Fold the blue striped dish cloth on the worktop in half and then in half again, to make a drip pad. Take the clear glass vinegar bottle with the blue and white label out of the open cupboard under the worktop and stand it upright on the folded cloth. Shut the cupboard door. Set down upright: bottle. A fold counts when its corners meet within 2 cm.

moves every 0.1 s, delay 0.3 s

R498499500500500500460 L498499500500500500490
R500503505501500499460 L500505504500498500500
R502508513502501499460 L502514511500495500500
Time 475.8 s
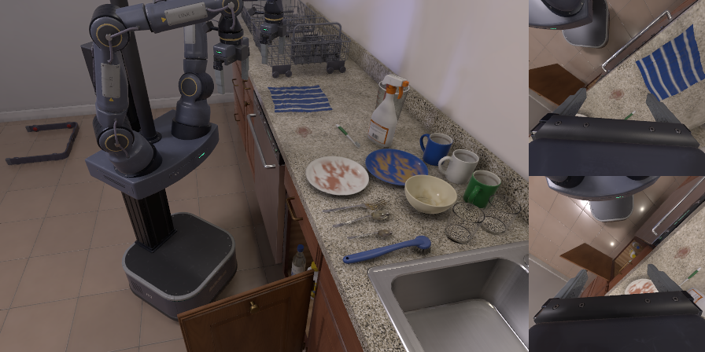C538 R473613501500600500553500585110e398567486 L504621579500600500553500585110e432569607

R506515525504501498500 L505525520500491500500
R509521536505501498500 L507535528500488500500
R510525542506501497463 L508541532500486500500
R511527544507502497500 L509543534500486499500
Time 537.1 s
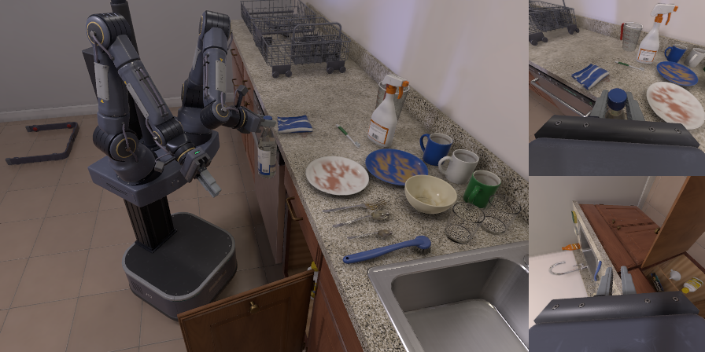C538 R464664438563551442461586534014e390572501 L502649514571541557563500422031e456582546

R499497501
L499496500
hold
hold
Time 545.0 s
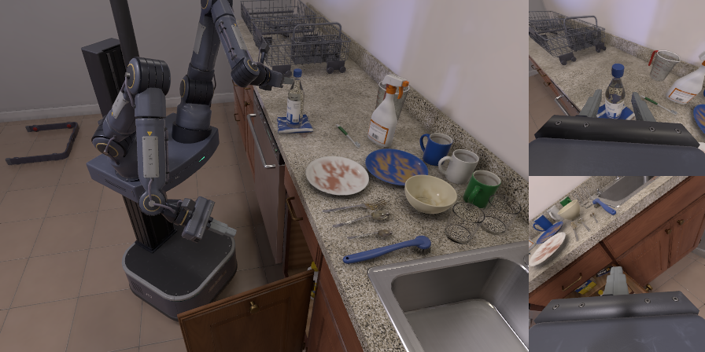C538 R477683415588547494476532408000e424590462 L514632558557539572578500438055e455572579

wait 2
R500504498498497501500
R501510496495493502500
R502517492493489503500
R502522490491486503500
R502524489490485504500
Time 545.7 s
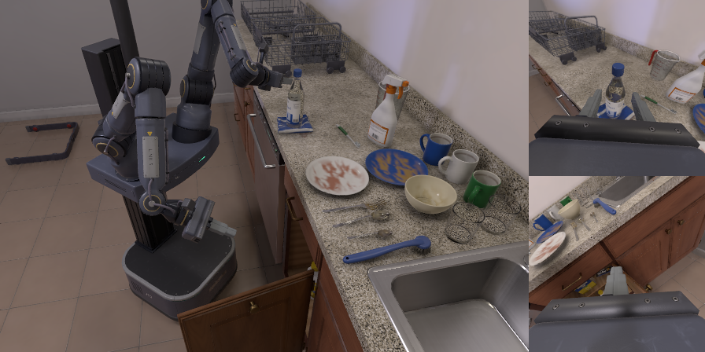C538 R477684414588547495479530407000e425592461 L514632558557539572579500438055e455572579

R502525489489485504500
R502525489489485504500
R502525489490485504500
R502525488490485504500
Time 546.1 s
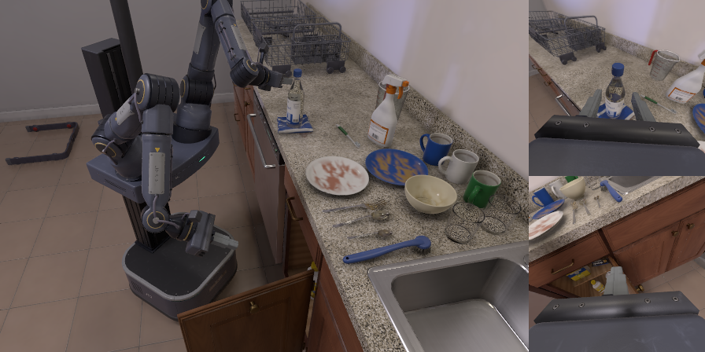C538 R479693410585552506497517401000e431602454 L514632558557539572579500438055e455572580

R502525488489485504500e512530489
R502526488489484504500
R502525488489484504500
R501524488490485504500
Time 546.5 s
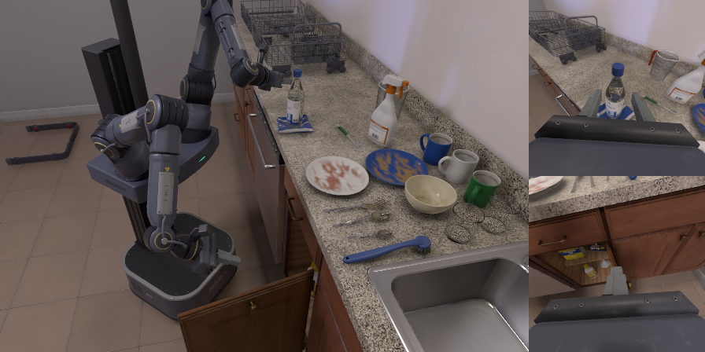C538 R480704405579559516518503402000e436614448 L514632558557539572578500438055e455572580

R501525488490485504500
R501525488489485504500
R502525487489485504500
R502525487489485504500
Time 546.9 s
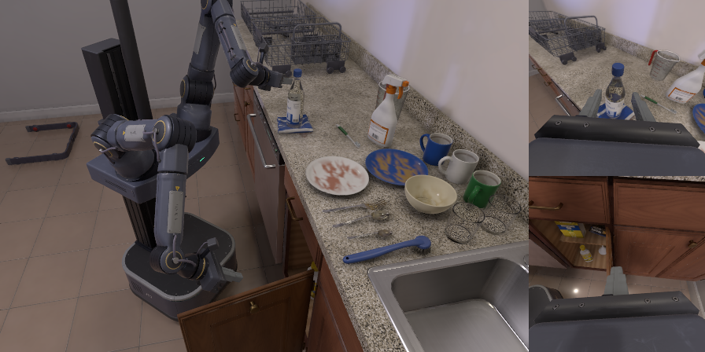C538 R481716400571566525541490409000e439626443 L514632558557539572579500438055e454572580

R501526487490485504500
R501531489490486504500
R500538492490487503500
R498544499493492502500
